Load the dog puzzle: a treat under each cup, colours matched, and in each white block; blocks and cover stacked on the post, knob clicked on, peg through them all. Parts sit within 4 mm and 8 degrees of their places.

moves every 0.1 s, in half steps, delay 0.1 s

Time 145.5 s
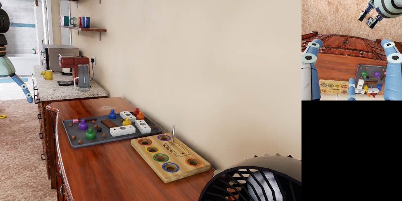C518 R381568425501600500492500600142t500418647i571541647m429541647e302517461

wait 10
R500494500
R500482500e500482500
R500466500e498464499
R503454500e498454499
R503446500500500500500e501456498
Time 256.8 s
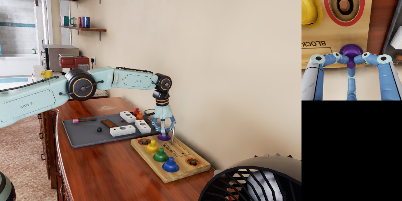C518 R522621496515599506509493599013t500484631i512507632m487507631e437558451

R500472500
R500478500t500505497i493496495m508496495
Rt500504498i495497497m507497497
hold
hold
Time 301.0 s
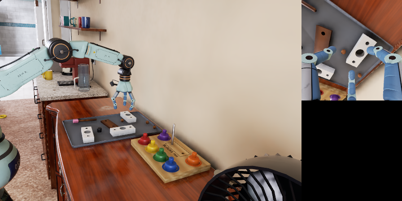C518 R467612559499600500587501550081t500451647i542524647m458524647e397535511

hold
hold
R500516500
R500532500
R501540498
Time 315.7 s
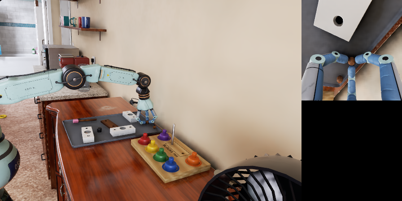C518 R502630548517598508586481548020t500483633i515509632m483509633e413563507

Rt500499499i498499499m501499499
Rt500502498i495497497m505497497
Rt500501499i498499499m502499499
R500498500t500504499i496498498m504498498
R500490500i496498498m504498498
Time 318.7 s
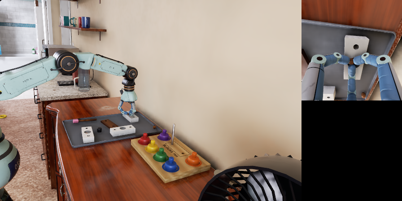C518 R474626565503600502600497508011t500486632i511507632m488507632e402548516

Rt500496500i503502500m497502500
Rt500495500i504502500m496502500
hold
Rt500497501
Rt500498501
Rt500498501
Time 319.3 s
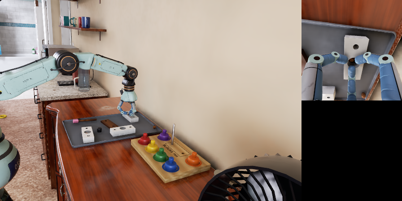C518 R474626565503600502600497508020t500481631i515509632m484509632e402548516

hold
Rt500498501
R500498500
hold
R500494500
R500492500t500501500i502501500
R502494501
Rm499500500
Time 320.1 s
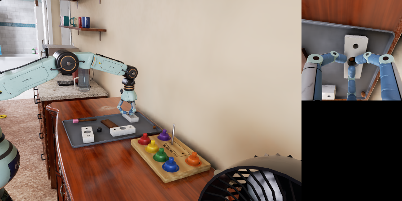C518 R474625565503600502600497508022t500480632i515509632m484510632e402548515

hold
Rt500500501i501500501
R498498499t500495501i504502501m496502501
R500488500
R500472500i503502500m497502500
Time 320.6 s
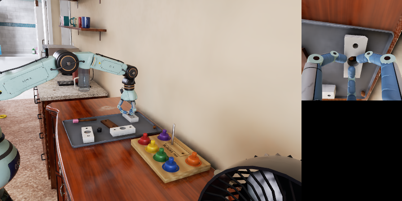C518 R474624565503600502600497508027t500478633i518511633m481510633e402548516

R502448497
R510426493
R534420471500492497500
R561426448499482494500
R575456434496462489500
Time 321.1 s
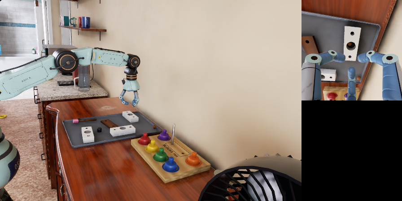C518 R479607560505600502599495513032t500475633i520512633m479512632e402546514

R576488429492444484500
R574498431490436480500
R574502435488434479500
R575512434486434479500
R573528432484440481500
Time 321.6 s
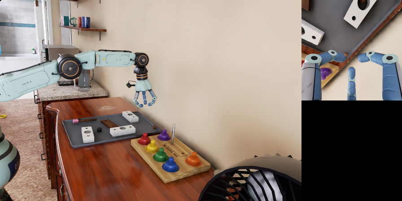C518 R500604542520598500576484563032t500475633i520512633m479512632e409552506

R557550450490460487500
R539568472495480494500
R521564488
R507544498
R500522500
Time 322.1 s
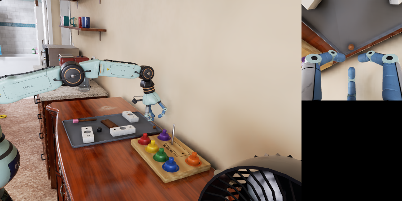C518 R512618532527596500556484581032t500475633i520512633m479512632e414558501

hold
hold
hold
R499516502
R497532500
R497538500
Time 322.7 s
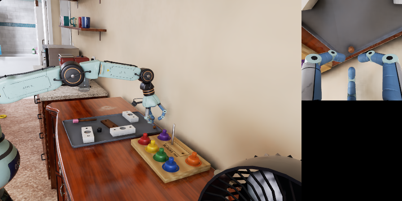C518 R512621532528596500557484581032t500475633i520512633m479512632e414558501

R500536500
R500530500
R498524499
R498512499
R500504500
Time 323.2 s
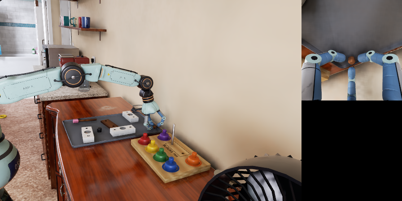C518 R511630532528596500557484581032t500475633i520512633m479512632e414560501

hold
hold
Rt500506500i496497500m505497500
R500502500m509495500
Rt500505500i496497500m504498500
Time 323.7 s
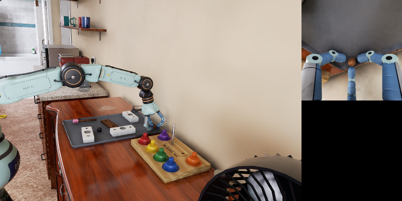C518 R511630532528596500557484581027t500479633i519511633m481511633e414560501

Rt500504500i495498500m504498500
Rt500503500i495498500m503499500
Rt500504500
Rt500501498i497498498m503498498
R500498500t500503497i495497496m506497496
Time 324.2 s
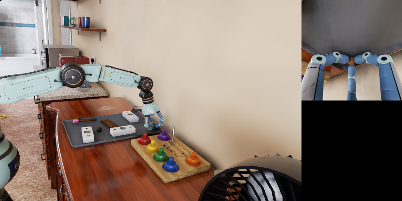C518 R512631532528596500557484581015t500484633i513508633m487508633e414560501

R500486500t500505496i492495494m509495494
R494472498
R473462490499494502500
R448460479496486505500m506496496
R421464466493468510500
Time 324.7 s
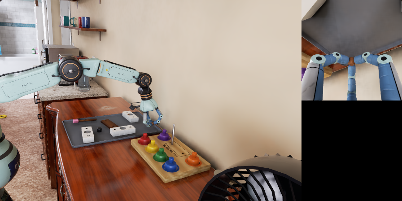C518 R508624531527596500554485583013t500484632i513507632m489507631e412553500

R401472456489450514500
R393478452490438517500
R398484456491438518500
R407488460492446517500
R421492466496458512500
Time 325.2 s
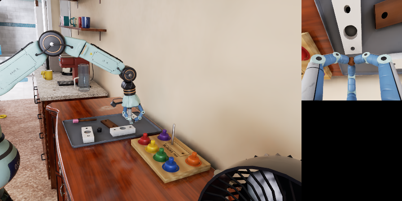C518 R481618519514599502510497599013t500484632i513507632m489506631e398526492

R444504475498476509500
R466512485498490506500
R488510493
hold
hold
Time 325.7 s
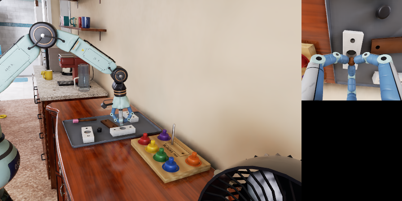C518 R470620514509600502494498600013t500484632i513507632m489506631e391518489

R501518496
R502534491
R500534490
R499526492
R499514494
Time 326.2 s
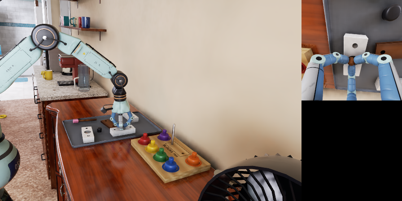C518 R470626513509600502494498600013t500484632i513507632m489506631e393520489

hold
hold
hold
Rt500503498i496498498m503498498
Rt500501500i499500500m501500500
Rt500498500i502501500m498501500
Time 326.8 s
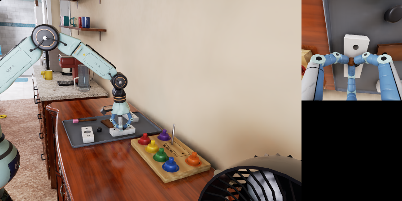C518 R470626512509600502494498600013t500484632i513507632m488506632e394520489

Rt500496500i504502500m497502500
Rt500496500
hold
Rt500497501
Ri502502501
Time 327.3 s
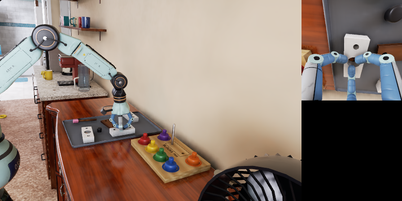C518 R470627512509600502494498600019t500481631i515508631m485508632e394520489

hold
Ri502502502
Ri502501502
R502498501
R502496501i503501502
R500494500t500500501
R500492500t500501500i501501501
Ri499500500m498501500
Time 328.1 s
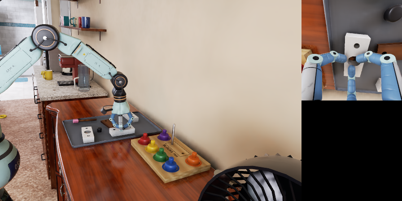C518 R470626512509600502494498600023t500479633i518510633m485508632e394520489

hold
Rm498501501
hold
R499496502
R501486506m500501500
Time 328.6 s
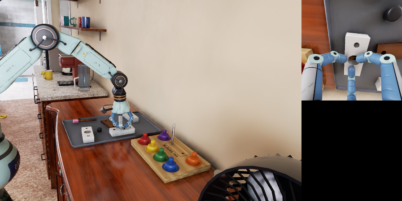C518 R470625512509600502494498600023t500480632i517510633m483509633e393520489

R502482514500488500500
R506484525498470503500
R507488530496456505500
R509492532495446506500
R507494528495442506500
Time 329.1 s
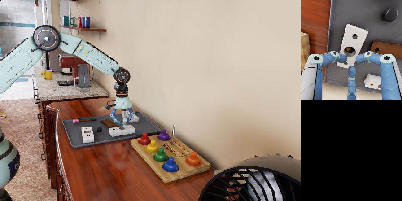C518 R471621518506600502470500595024t500480632i517510633m483510633e394521490

R505496526496440505500
R505496526498444506500
R505498526498452506500
R506498519500466503500
R503500510500486500500
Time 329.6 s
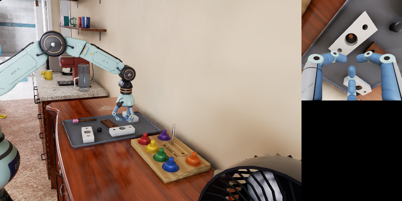C518 R472620525500600500427500568024t500480632i517510633m483510633e398526495

hold
hold
hold
Rt500503502i500500502m500500502
Rt500516506i502503511m497501511
Rt500533506i496501518m502498518
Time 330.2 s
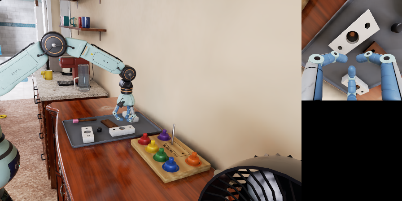C518 R473620526500600500425500566023t500482634i517510634m483510634e398527495

Rt500544498i499504519m503497518
Rt500537491i494500511
hold
Rt500508495m504498500
Rt500501500i496498499m503498499
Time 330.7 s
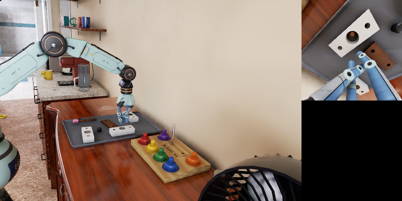C518 R473620526500600500425500566030t500531632i515513656m484508655e398527495

Rt500493505i493495492m509495490
Rt500481511i497495476m504498477
Rt500473514i501497460m497502462
Rt500476510i509502463m491506465
Rt500482508i506504478
